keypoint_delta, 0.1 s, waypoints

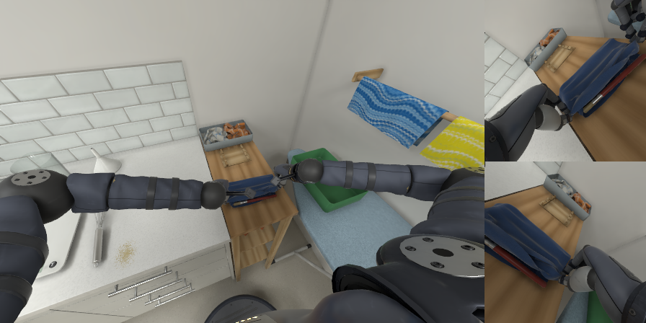R 150 568 418, 0 100 0, -34 0 94, 0, tips 15 41 125, 16 53 126, 7 45 63, -10 43 56, -22 42 51. L -67 569 346, 0 100 -1, 4 -1 -100, 0, tips 15 -41 125, 16 -54 125, 7 -45 63, -10 -43 56, -22 -42 51. Base. Head -20 46. Camera 1512, 0 72 70, 100 0 0

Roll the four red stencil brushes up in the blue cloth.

R500497500501500495498500504t505537480i508463478m500500500r499500500l500500500 L500497498500500498500499507t505463480i507533480m500500500r500500500l501501501 B500500501 E499500
